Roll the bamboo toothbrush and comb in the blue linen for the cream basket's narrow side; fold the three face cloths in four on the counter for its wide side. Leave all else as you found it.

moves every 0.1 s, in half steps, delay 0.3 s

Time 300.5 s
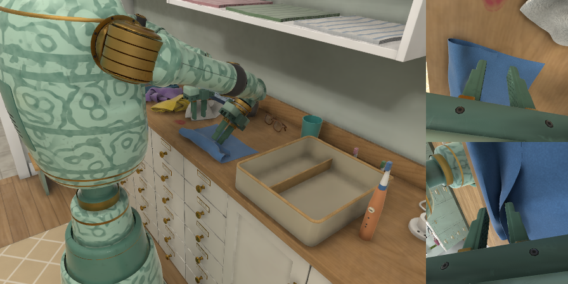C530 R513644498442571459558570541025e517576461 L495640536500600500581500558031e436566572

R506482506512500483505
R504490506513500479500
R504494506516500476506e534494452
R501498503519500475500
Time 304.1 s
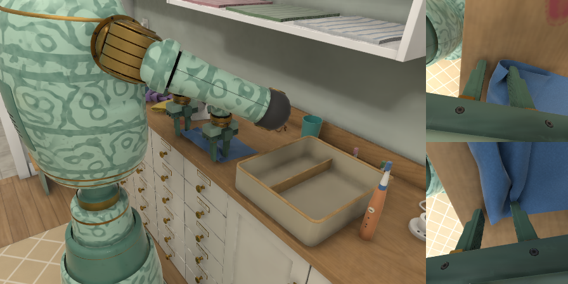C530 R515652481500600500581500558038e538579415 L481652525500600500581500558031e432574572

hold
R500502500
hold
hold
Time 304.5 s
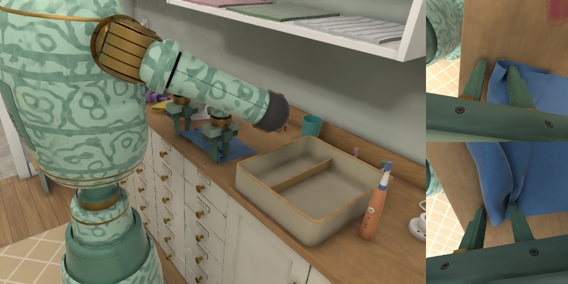C530 R514653481500600500581500558033e538579415 L480652525500600500581500558031e432574572

hold
hold
R498502499500500500492 L502504501500500500494
hold
R498502499500500500493 L502502501500500500493
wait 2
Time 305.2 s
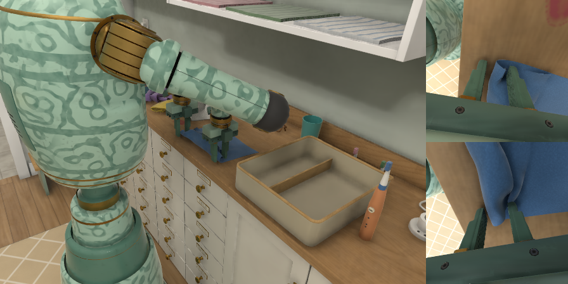C530 R514653481500600500581500558025e538579415 L481653525500600500581500558025e432574572

R500502500500500500493 L498502499500500500493
hold
hold
R500502500500500500495 L500502500500500500496
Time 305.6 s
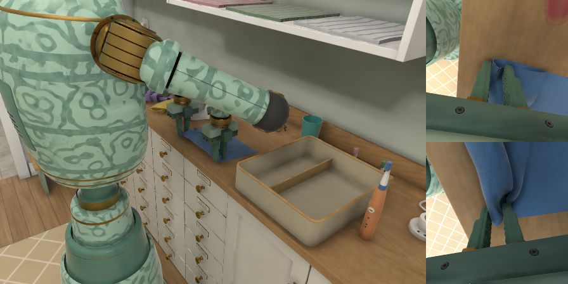C530 R514653481500600500581500558018e538579415 L481652525500600500581500558018e432574572

hold
L500504500500500500497
hold
R501502498500500500497
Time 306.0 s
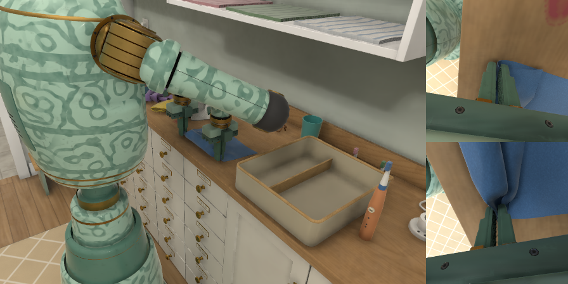C530 R514652481500600500581500558005e538579415 L481652525500600500581500558005e432574572

hold
hold
hold
hold
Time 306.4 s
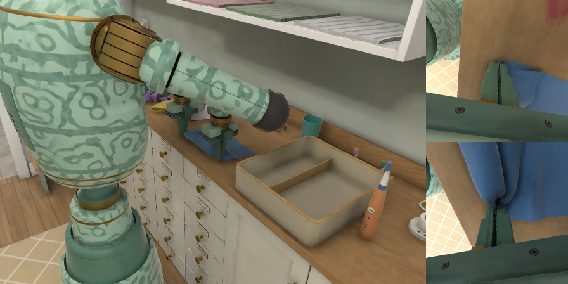C530 R515652481500600500581500558002e538579415 L481652525500600500581500558002e432574572

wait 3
R497500497497500503500 L500500500499500504500
R497494497493500508500 L498494499496500507500
R497492497493500510500 L498490499493500510500
R497490497492500512500 L499488502492500512500
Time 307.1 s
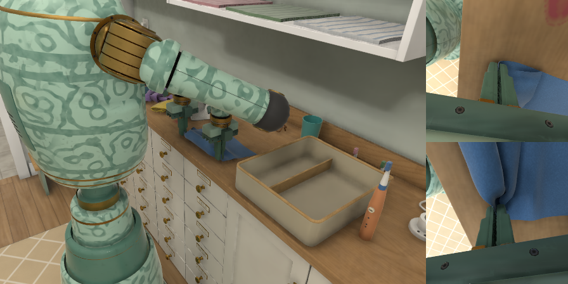C530 R515652481500600501581500558002e538579415 L481652525500600500581500558002e432574572

R499488497491500514500 L501488503491500514500
R500488500489500513500 L504488501489500513500
R505488504489500515500 L509488505488500517500
R510490507488500519500 L512486508488500519500
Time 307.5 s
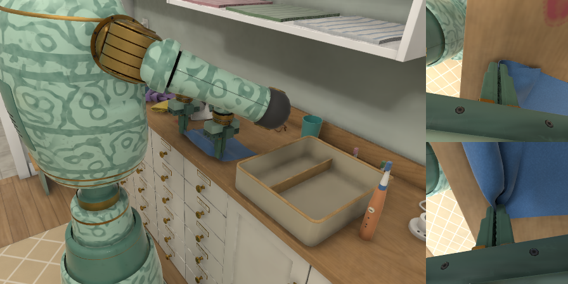C530 R514649480492600495581510558002e539577417 L481650525492599494581510558002e434571572

R511490510485500520500 L513488511486500518500
R513492511486500518500 L513492511486500518500
R513494511488500517500 L515494511488500519500
R515494511488500517500 L516494509488500517500
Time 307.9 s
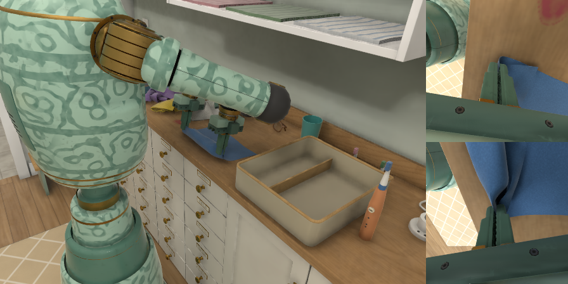C530 R515647481481597487579523557002e539575420 L482647526480597487579524557002e436570571

R514496509488500517500 L516496509489500515500
R511500510489500515500 L514500509489500513500
R511502510492500512500 L512502508492500512500
R510502507493500510500 L510504507493500510500
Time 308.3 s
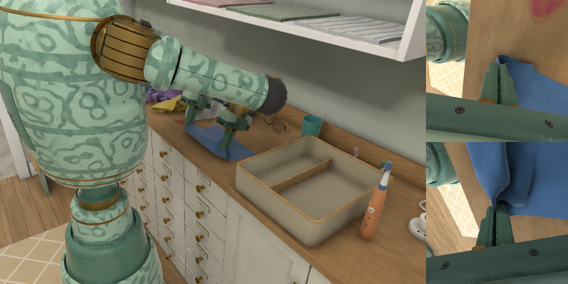C530 R519645483468592477575539553002e538574427 L486645529467592477574540553002e442570567

R509504505493500508500 L508504507493500508500
R506504506496500507500 L507504504496500507500
R505504504 L503504503
R502502501499500502500 L502504501499500502500
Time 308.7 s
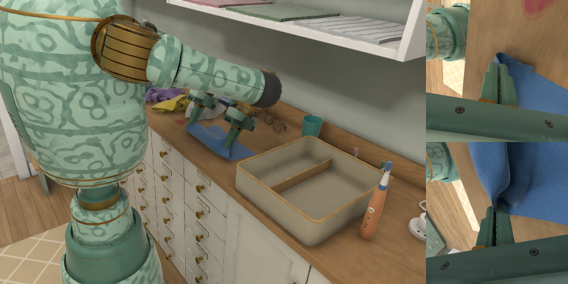C530 R521645485459586471570550550002e536573434 L489645531459586470570551550002e446571563

L500502500
hold
hold
R495502496501500496500 L494502498503500497500
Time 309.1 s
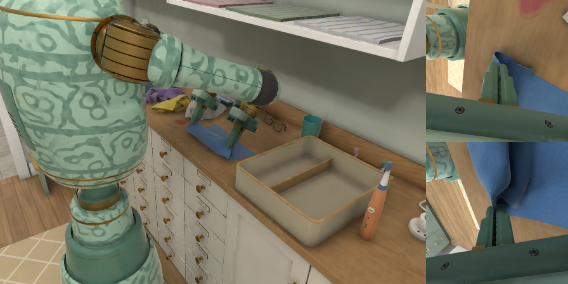C530 R522645486456584469568554549002e535573437 L490645532456584468568554549002e449572560

R492500493505500491500 L491500495504500493500
R488500492507500490500 L490500493507500490500
R488500492507500490500 L489500490508500488500
R488500492510500489500 L488500492508500488500
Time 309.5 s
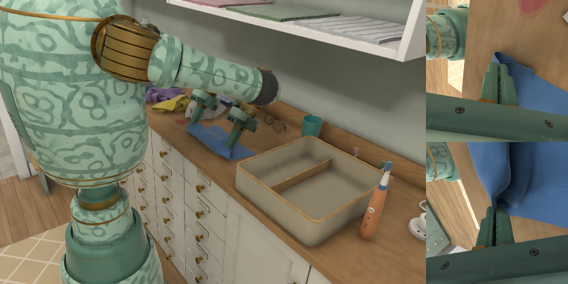C530 R522645486458585470570552549002e536573435 L489645531457585470569552550002e447572562

R489502490511500485500 L488502492509500486500
R487506489512500483500 L485504489511500485500
R485506489512500483500 L485506489512500483500
R485508489512500481500 L484508491514500482500
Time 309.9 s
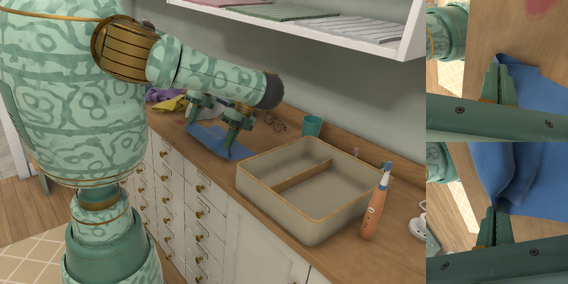C530 R520645484464590475573544552002e538573430 L487645530464590475573544552002e443570566

R487510489515500480500 L485510489515500480500
R488512492516500478500 L487512489516500478500
R490512493515500480500 L486514491516500478500
R490514493515500480500 L488516492515500480500e486494510
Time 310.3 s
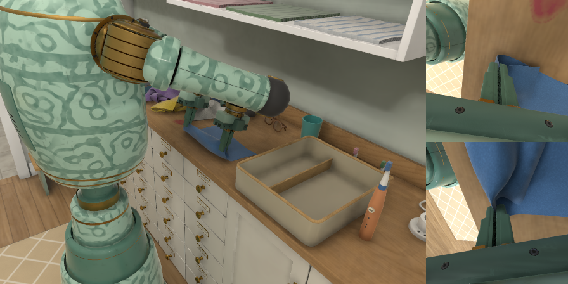C530 R517646482477596484578528556002e539574422 L484645528476596483578529556002e438569570

R492514493512500481500 L490516493512500481500
R493514496512500483500 L494516494512500483500
R495512496512500483500 L493514496511500485500
R497512497511500485500 L493512496511500487500
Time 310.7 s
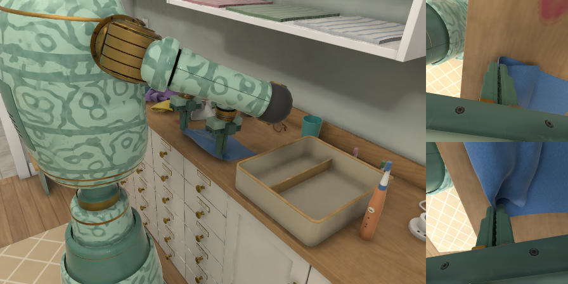C530 R514648480494600496581507558002e540576416 L481648525494600496581507558002e433570572

R497512497508500488500 L495510496511500487500
R497512497506500489500 L497510497508502488500
R498510499507500490500 L496510499507502492500
R498508499 L498506499504500495500
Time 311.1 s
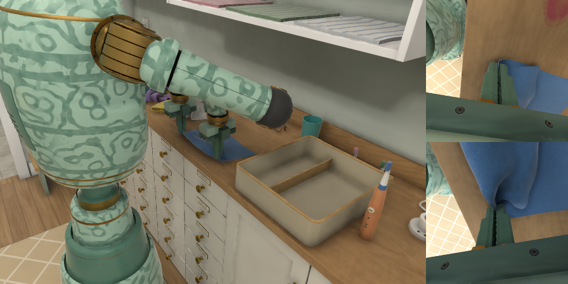C530 R513650480505600504581494558002e539577414 L480650524504600503581495558002e432571572

hold
hold
hold
hold
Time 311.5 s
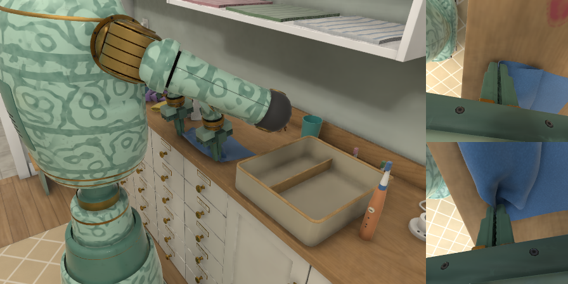C530 R513651479511599509580486558002e539578413 L479652524511599508581487557002e431573572

R500500500500500500510 L500500500500500500510
R500500500500500500516 L500500500500500500516
R500500500 L500500500
hold
hold
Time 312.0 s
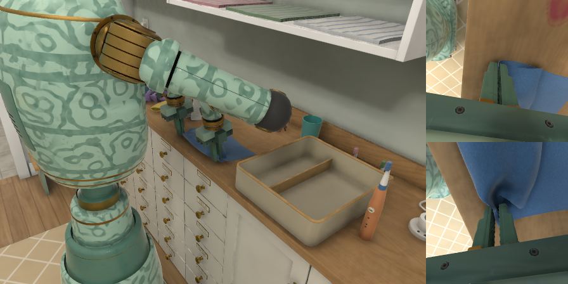C530 R513651479511599509580486558018e539578413 L479652524511599508581487557002e431573572

hold
hold
R500500500 L500500500
R498488499 L499490497
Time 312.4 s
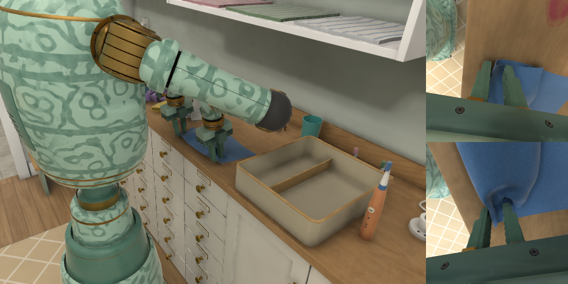C530 R513651479511599508580486558018e539578413 L479651524511599508581487557018e431573572

R497476497 L497478497
R495472496 L497472497
R495472496 L497472497
R497470497 L497472497
R498472499500500500505 L496474499500500500508
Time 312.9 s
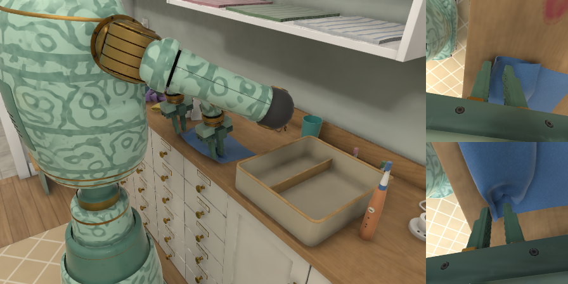C530 R512647479511599509580486558018e540575413 L479647524511599508581487557018e431570573

R509480505497502501500e504488501 L506480508494500498500
R519486512496500505510 L515486518486500498515
R531488521494500506500 L527488528478502495500
R540484526493500508509 L532486531474502496513
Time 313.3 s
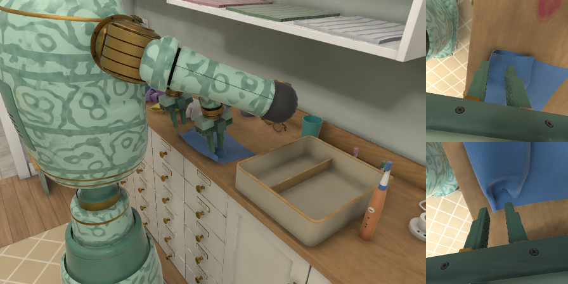C530 R512641479511599509581486558023e541572413 L478642523511599507581486557026e432567574

R542482526493500510500 L533484534472502495500
R542482526495500509506 L535482534473502493508
R535486522496500507500 L530484531477500493500
R528488517496500505500 L522486522483500494500
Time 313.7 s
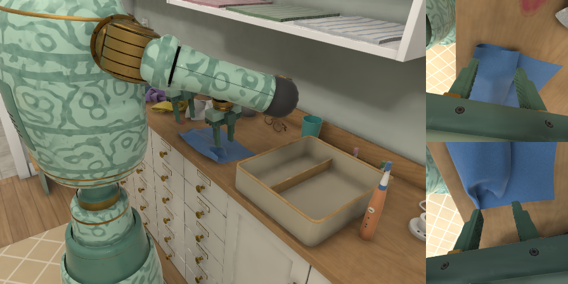C530 R521637484505600503581495558042e542569415 L485638530514598488581495558052e422565579

R514494509499500504500 L511494510490500497500
L503500503
R501502498500500500500
hold
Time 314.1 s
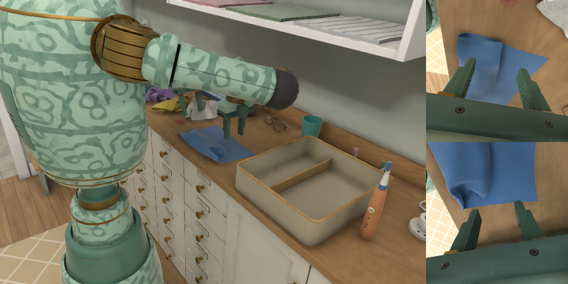C530 R527634488500600500581500558048e542567418 L490635535518595475581500558060e418565580

hold
L500502500
R504504501 L506504500502500501500
R511510506 L516506501505500504500
R516516509 L527510500508500507496
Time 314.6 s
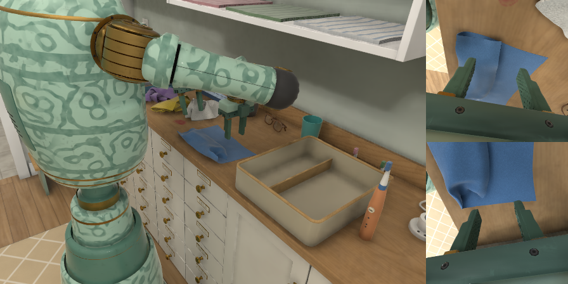C530 R527634488500600500581500558048e542567418 L490635535518595475581500558060e418566580

R520518511 L535512503510500507500
R520522511 L539516504512500508497
R520526511 L539522504516500509500
R522530511 L539526504517500512497
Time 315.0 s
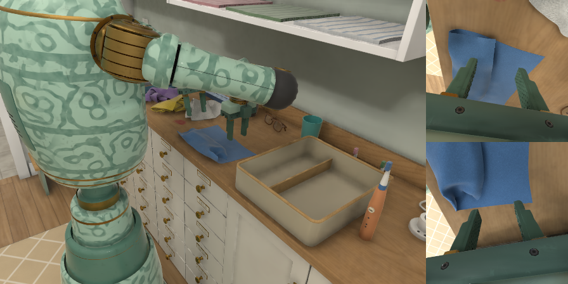C530 R529636489500600500581500558048e542567419 L495636536514597479581500558056e423566578

R520532511 L541530505517500512500
R516534509 L536534505517500512497
R512536508 L530536505516500509500
R509532505 L523534505511500506500
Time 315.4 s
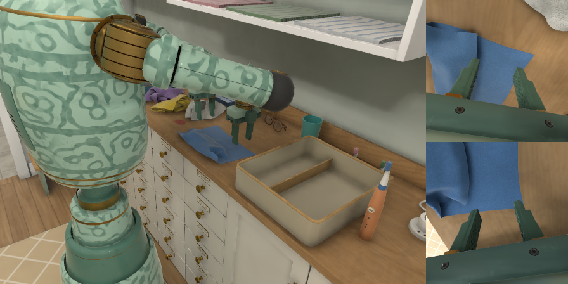C530 R534642492500600500581500558048e541570422 L503641537506599490581501558050e436566572

R505530504 L518534504506500502500
R501528503 L512534502
R500524500 L506530502
R500516500 L500522500
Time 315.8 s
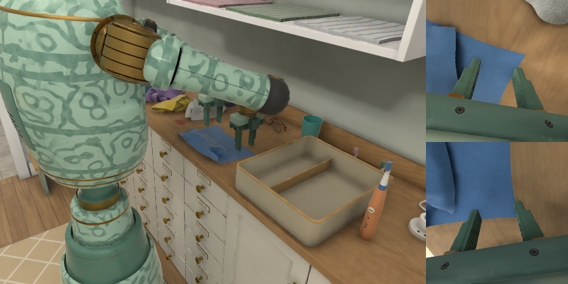C530 R537650493500600500581500558048e539574424 L510649538499600500581501558047e447570562

hold
hold
R500502500
hold
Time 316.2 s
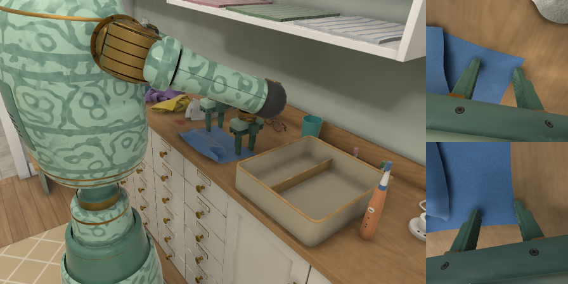C530 R537653493500600500581500558048e538576425 L511653538500600500581500558047e448572561

R500504500
R500506500 L500506500
R500506500
R500508500
R500508500 L498508499
R500510500500500500497
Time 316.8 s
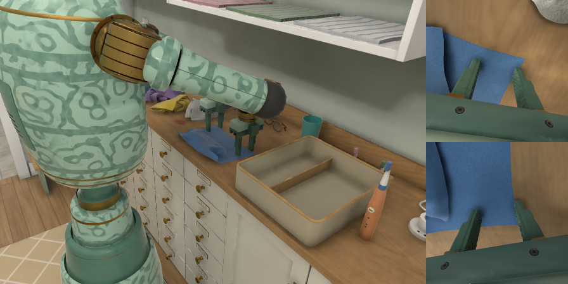C530 R537654493500600500581500558048e538576425 L511653538500600500581500558047e448572561

R500510500500500500496
hold
R500510500501500498503
hold
